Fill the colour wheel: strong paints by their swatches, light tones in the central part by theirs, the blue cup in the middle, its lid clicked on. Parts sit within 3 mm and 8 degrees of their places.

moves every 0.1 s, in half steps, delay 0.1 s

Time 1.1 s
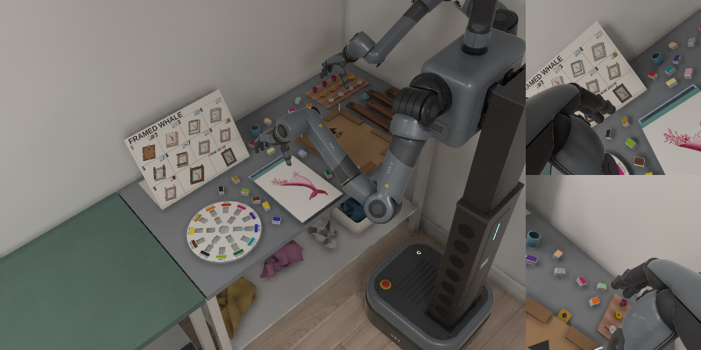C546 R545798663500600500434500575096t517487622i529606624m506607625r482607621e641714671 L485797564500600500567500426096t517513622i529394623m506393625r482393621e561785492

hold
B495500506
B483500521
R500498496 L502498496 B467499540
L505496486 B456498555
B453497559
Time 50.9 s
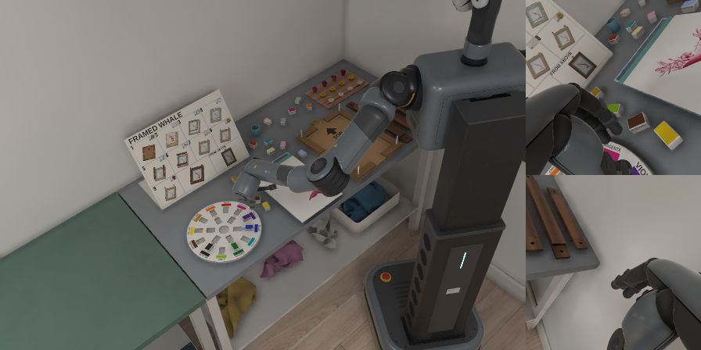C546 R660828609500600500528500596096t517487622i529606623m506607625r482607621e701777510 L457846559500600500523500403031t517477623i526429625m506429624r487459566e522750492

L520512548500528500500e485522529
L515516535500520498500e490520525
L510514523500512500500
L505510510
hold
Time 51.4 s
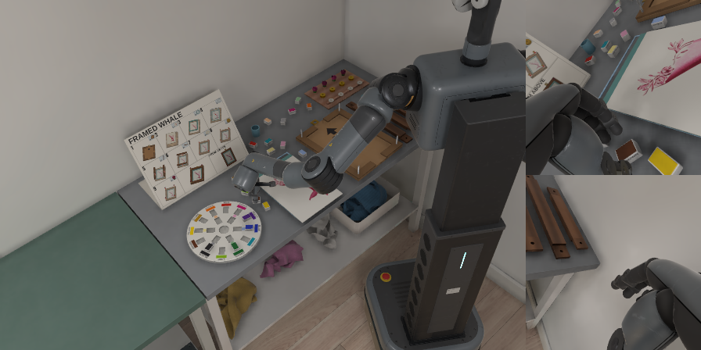C546 R660828609500600500528500596096t517487622i529606623m506607625r482607621e701777510 L461849568500600500507500400031t517477623i526429625m506429624r487459567e519754497

hold
hold
L498508504
L497518506
L499526506
L500528504t500498500i500503500m500503500
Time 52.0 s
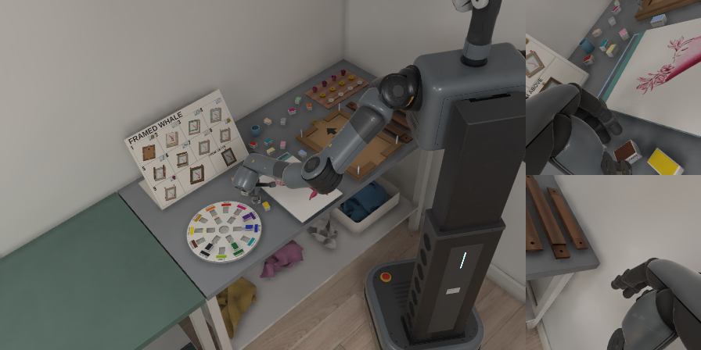C546 R660828609500600500528500596096t517487622i529606623m506607625r482607621e701777510 L460851568500600500507500400031t517477623i526429625m506429624r487459567e519756499

L500522502t500495500i500505500m500505500
L500512500i500505500
Lt500496500i499505500m500505500
Lt500497500i499505500m500505500
Lt500497500i499506500m500505500
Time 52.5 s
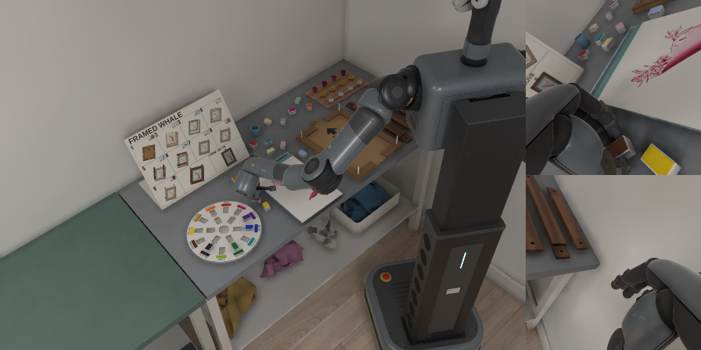C546 R660828609500600500528500596096t517487622i529606623m506607625r482607621e701777510 L460856569500600500507500400021t517472623i525435625m506434625r487459567e519759502

Lt500499500i499506500m500505500
Lt500498499i500502499m500501499
L500498500t501491497i500503498m500503498r500500498
L500490498t502484495i500505497m500504497r500500497
L496476496t502484496i499507498m500506498
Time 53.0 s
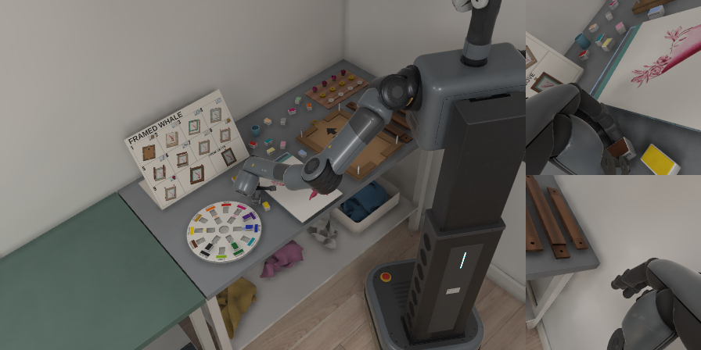C546 R660828609500600500528500596096t517487622i529606623m506607625r482607621e701777510 L460856569500600500507500400017t517472623i525439625m506438624r487459566e519759501

L487458487500496500500r500500497
L476442476500492498500i499508498m500506498r500500497
L463430465500490498500t501487496m500507497
L452426458500488500500r500500497e498456476
L446424451500484500500e496454478
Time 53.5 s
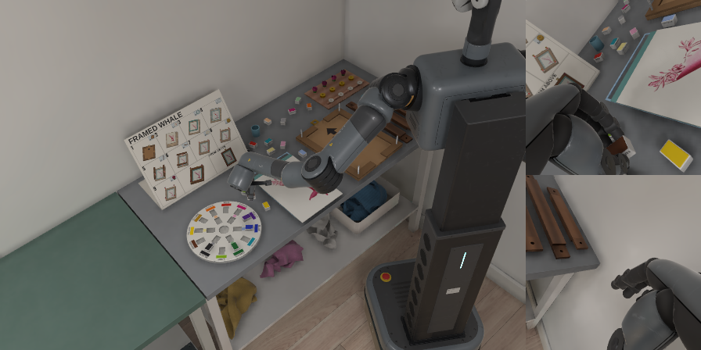C546 R660828609500600500528500596096t517487622i529606623m506607625r482607621e701777510 L455844564500600500512500401015t517469623i525438625m506438624r487459561e519752496

L444424449500482500500
L445426447500484500500r500499497
L443428447500484500500e501482490
L441430446498482500500e504504496
L439432446498482500500e506514503
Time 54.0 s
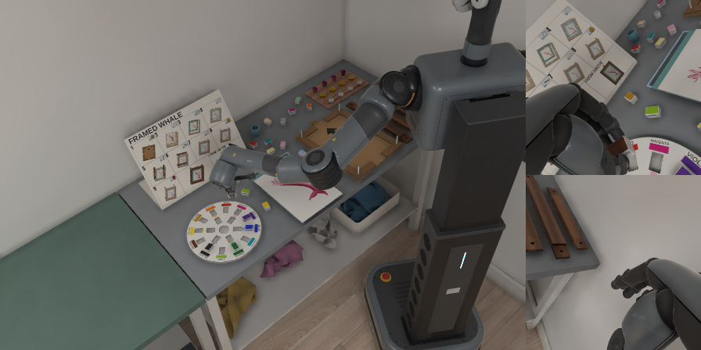C546 R660828609500600500528500596096t517487622i529606623m506607625r482607621e701777510 L441823551500600500526500403015t517470623i525438625m506438624r487458557e519743491

L439436444500484500500e499516510
L439438442500484500500e489502513
L437440442498484500500
L437442444498486500500
L442452449500488502500
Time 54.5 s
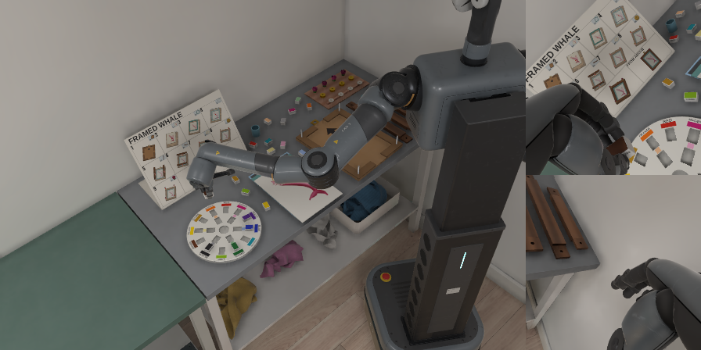C546 R660828609500600500528500596096t517487622i529606623m506607625r482607621e701777510 L423804534501600500542500409015t517470623i525438625m506438624r487458557e515743496

L450464455500490502500
L463482467498494500500
L476494478
L487500489
hold
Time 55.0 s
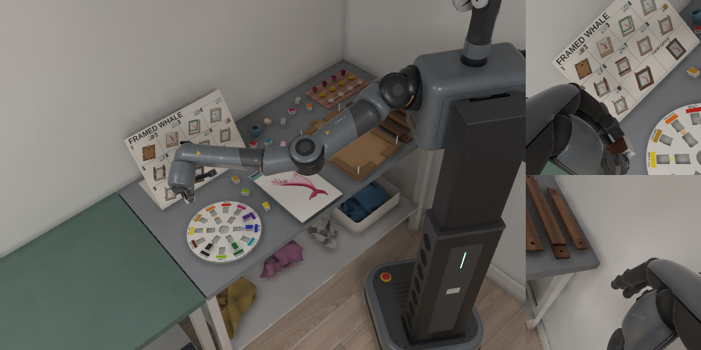C546 R660828609500600500528500596096t517487622i529606623m506607625r482607621e701777510 L413798525501600500547500412015t517470623i525438625m506438624r487458557e509740503

hold
hold
R500502500 L502502500
R500510500e500510500 L500510500e503508494
R500520500e500522500 L500520500e502518496
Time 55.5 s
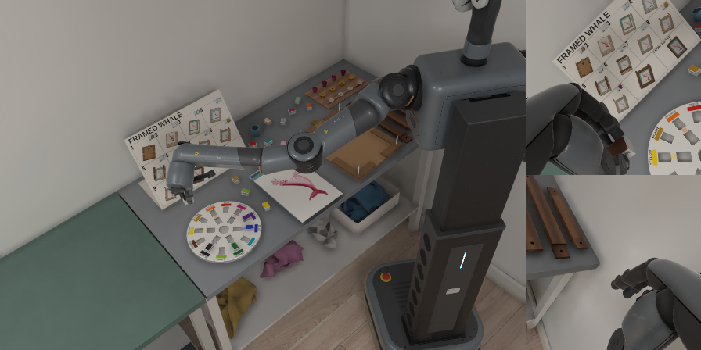C546 R660828609500600500528500596096t517487622i529606623m506607625r482607621e701777510 L412798525500600500547500412015t517470623i525438625m506438624r487458557e509740504

R500530500e500532500 L500530500e500532498
R500540500e500538500 L500538500e500540500
R500550500e500542500 L500550500e500546500
R500554500e500544500 L500554500e500548502
R500550500e500544500 L500550500e500548502
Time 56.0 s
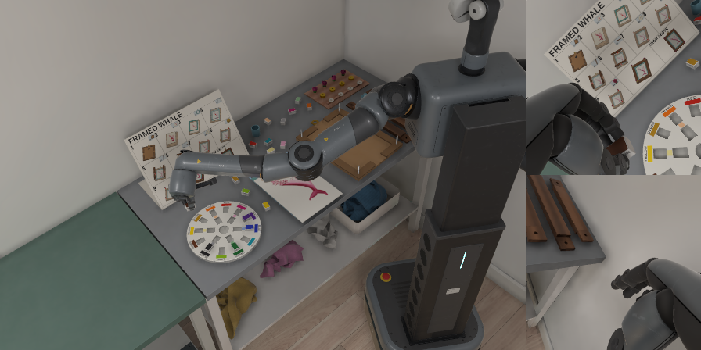C546 R660838609500600500528500596096t517487622i529606623m506607625r482607621e701785510 L412808524500600500547500412015t517470623i525438625m506438624r487458557e508748504

R502544500e500544500 L500544500e500546498
R502542500e500544500 L500542500e502544498
R500544500e500544500 L500542500e502544498
R500542500e500544500 L500542500e500544498
R500544500e500544500 L500544502e502544498
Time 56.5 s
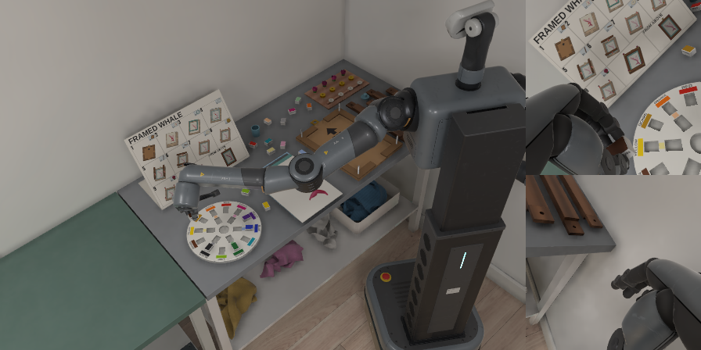C546 R660850609500600500528500596096t517487622i529606623m506607625r482607621e701797510 L412820524500600500548500412015t517470623i525438625m506438624r487458557e508761504

R500544500e500544500 L500544500e502544498
R500544500e500544500 L500544500e502544498
R500542500e500544500 L500542500e502544498
R500544500e500544500 L500544500e500544498
R500546500e500544500 L500544500e500546500
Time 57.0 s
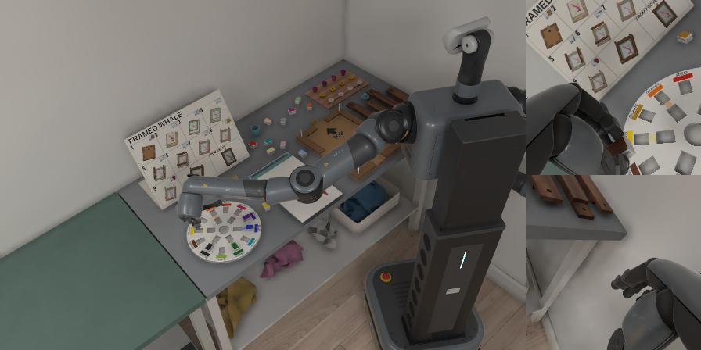C546 R660863609500600500528500596096t517487622i529606623m506607625r482607621e701812510 L412833525500600500548500412015t517470623i525438625m506438624r487458557e508775504

R500546502e500544500 L500544500e502546498
R502542502e500542500 L500542500e502542498
R502540500e500542500 L500542500e500542498
R500540498e500542500 L500540500e500542498
R500538500e500544500 L500536500e502542496
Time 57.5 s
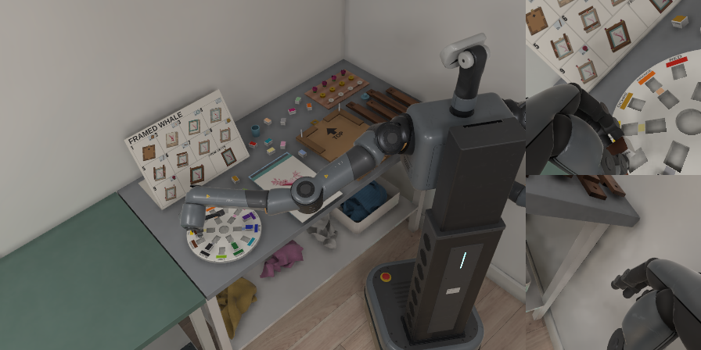C546 R660874609500600500528500596096t517487622i529606623m506607625r482607621e701821510 L412844525500600500548500412015t517470623i525438625m506438624r487458557e508784504

R500530500e500542500 L500528500e503536494
R500520500e500528500 L500520500e502524496
hold
hold
hold
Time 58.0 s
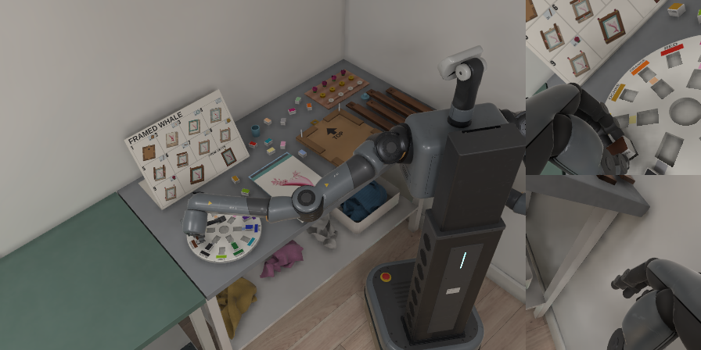C546 R660881609500600500528500596096t517487622i529606623m506607625r482607621e701830510 L412851525500600500548500412015t517470623i525438625m506438624r487458557e509792503

hold
hold
L500502500502498500500
L500504500
L500506500
L500506500
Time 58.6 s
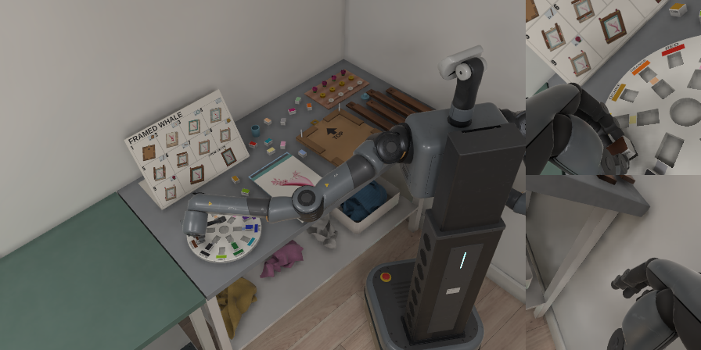C546 R660881609500600500528500596096t517487622i529606623m506607625r482607621e701829510 L412851525500600501548500412015t517470623i525438625m506438624r487458557e509792503

L500506500
L500506500
L500508500
L500506500
hold
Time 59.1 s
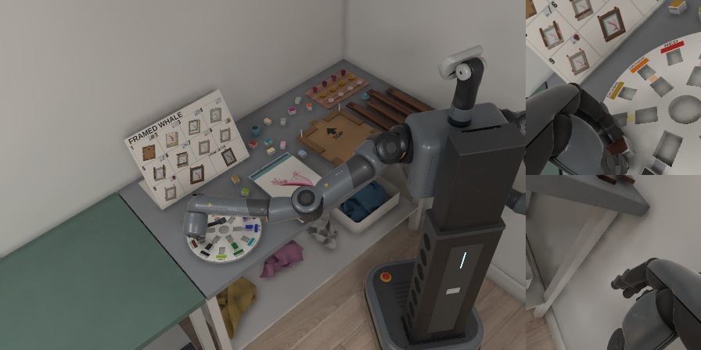C546 R660881609500600500528500596096t517487622i529606623m506607625r482607621e701829510 L412853525500600501548500412015t517470623i525438625m506438624r487458557e508793504

hold
L502500500
hold
hold
L500502500t500490497i500507498m500505498r500499500
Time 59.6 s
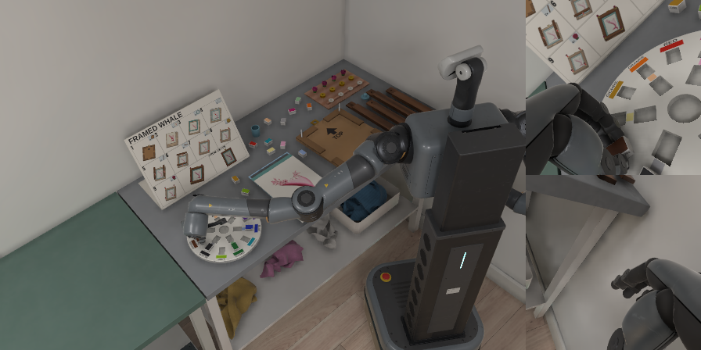C546 R660881609500600500528500596096t517487622i529606623m506607625r482607621e701829510 L412853525500600501548500412015t517470623i525438625m506438624r487458557e508793504

Lt500497499i500502499m500502499
Lt500501500i500499500m500499500r500501500
Li500498500r500501500
Lt500501500i500497500m500498500
Lt500502500i500497500m500497500
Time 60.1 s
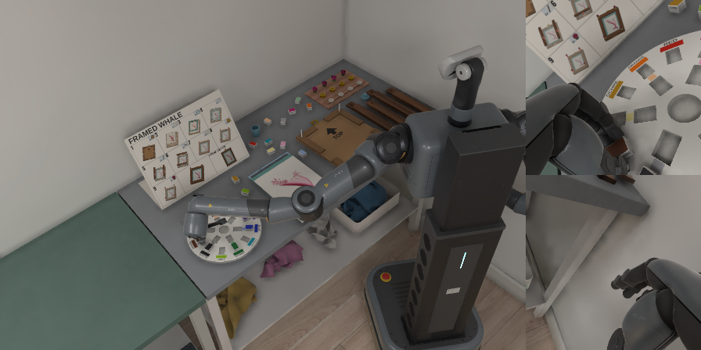C546 R660881609500600500528500596096t517487622i529606623m506607625r482607621e701829510 L412853525500600501548500412018t517472623i525437625m506437624r487459557e508793504

L500502498t500506500i501492500m500493500r500500502
Lt500508500i501490500m500493500r500501505
L502498498t501509500i501490500r500502506
L500492500t501507500i501493500r500501506
L500484500t500501500i500499500r500500505
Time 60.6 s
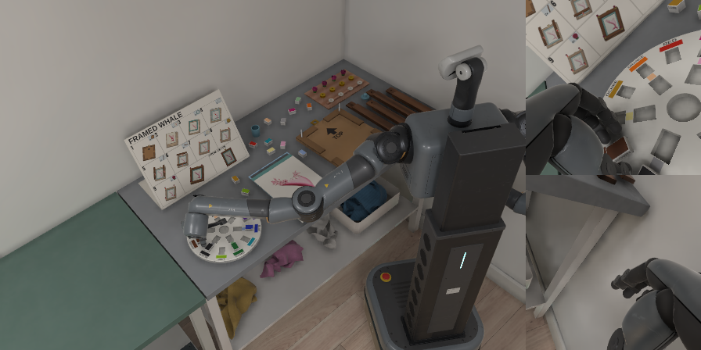C546 R660881609500600500528500596096t517487622i529606623m506607625r482607621e701829510 L412853524500600501548500412036t517480623i526426624m506429624r487460562e509793504

L502476502t500501500i500498500m500496500
L505476510i500499500
L510478523500498500500i500499500r500500501
L518484544
L526488567m500499500
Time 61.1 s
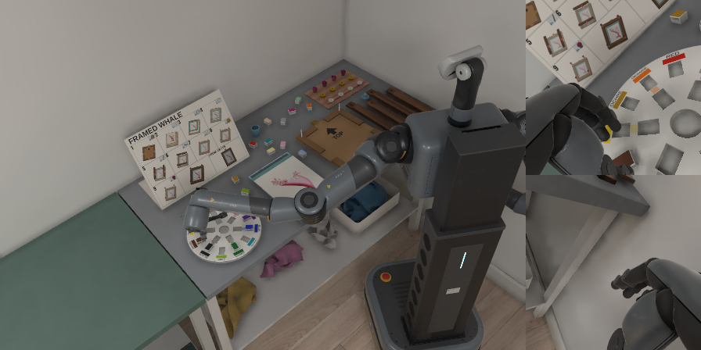C546 R660881609500600500528500596096t517487622i529606623m506607625r482607621e701829510 L414848528500600500549500413041t517482623i526424624m506425624r487460566e510791501

L533492583500498500500e522520480
L536494594500496500500e521530488
L537494598500496502500e514532495
L537496598
L537498598500496500500
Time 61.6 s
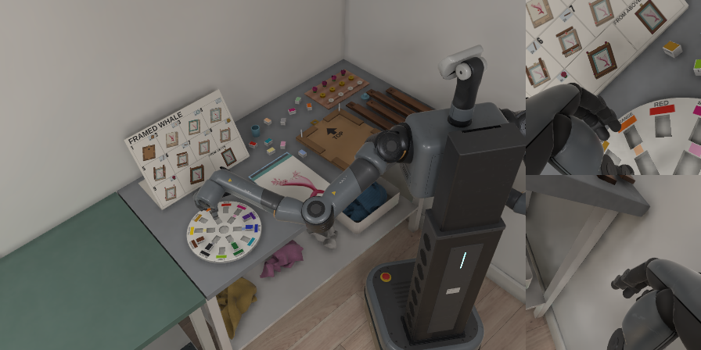C546 R660881609500600500528500596096t517487622i529606623m506607625r482607621e701829510 L423846551500600500551500414041t517482623i526424624m506424624r487460566e515796496

L539500598
L539502598502496500500
L538502596
L536504596500498500500e484498521
L536506594500498500500e480496526
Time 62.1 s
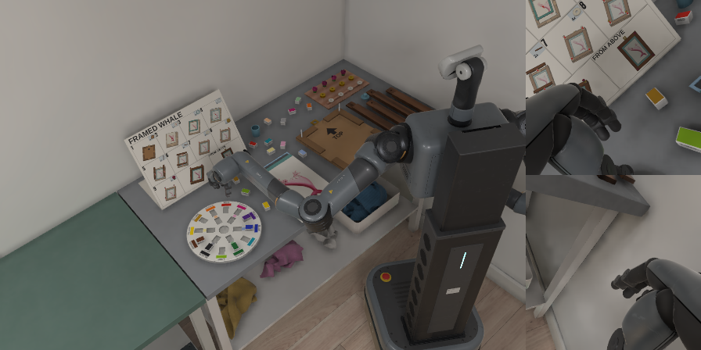C546 R660881609500600500528500596096t517487622i529606623m506607625r482607621e701829510 L433846577500600500553500415041t517482623i526424624m506424624r487460566e514798498

L533510581500498500500e484500525
L528510569502498500500
L518512548
L511510529
L505506512
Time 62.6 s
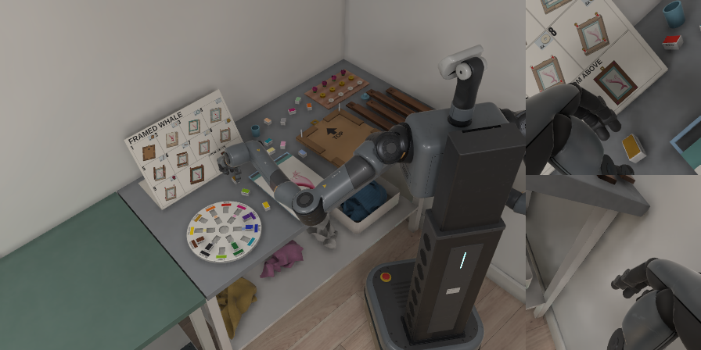C546 R660881609500600500528500596096t517487622i529606623m506607625r482607621e701829510 L440849595500600500555500416041t517482623i526424624m506424624r487460566e510798505

hold
L500500500
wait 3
L502508504500498500500
L501518508
L499526508
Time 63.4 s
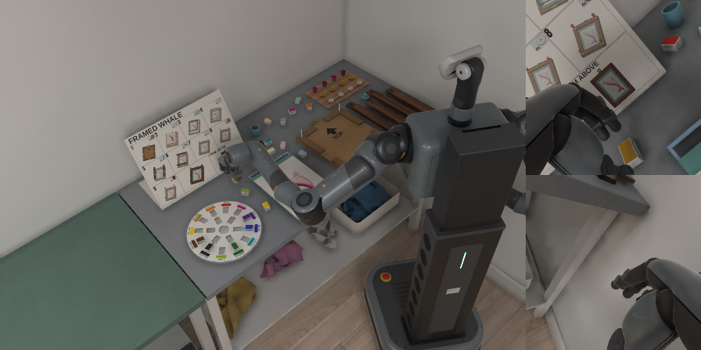C546 R660881609500600500528500596096t517487622i529606623m506607625r482607621e701829510 L440850597500600500555500417041t517482623i526424624m506424624r487460566e510799506

L499526506t500498500i500502500m500502500
L502522502t500496500i500504500m500505500
L502512500
Lt500496500i500504500m500505500
L500502500i500504500m500505500
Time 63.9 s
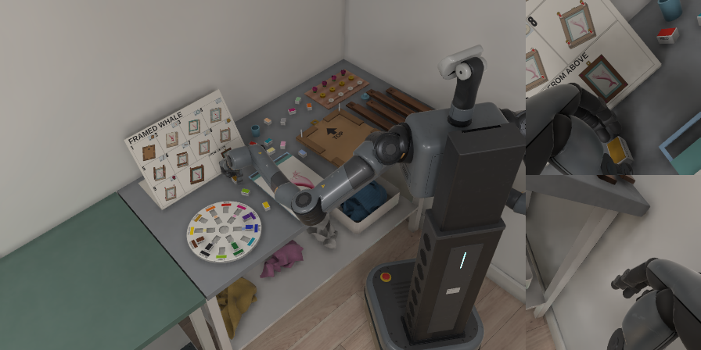C546 R660881609500600500528500596096t517487622i529606623m506607625r482607621e701829510 L440856598500600500556500417035t517479623i526427624m506428624r487460566e510801507

Lt500497500i500504500m500505500
Lt500497500i500504500m500505500
Lt500502500i500504500m500499500
L500498500i500504500m500499500
L498490498t500497500i500501500m500502499
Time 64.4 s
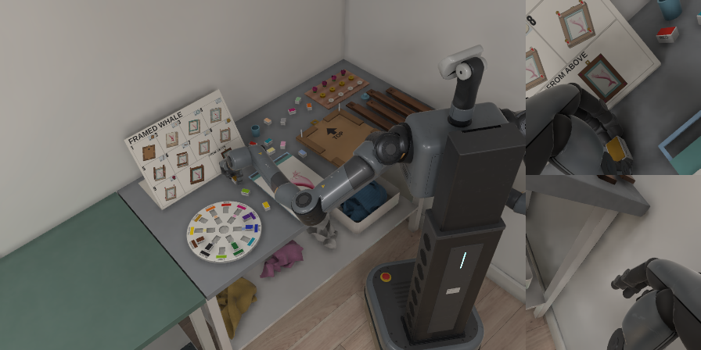C546 R660881609500600500528500596096t517487622i529606623m506607625r482607621e701829510 L440856598500600500555500417029t517478623i525433625m506433625r487460566e510801507

L497482494500498500500t501488498i500501499m500506498r500500498
L490480479500496500500t501482497i500504499m500508498r500500497
L481482464500492500500t501484496i500506498
L469484443500486500500i499508498m500509497r500500497
L460484428500482500500r500500497
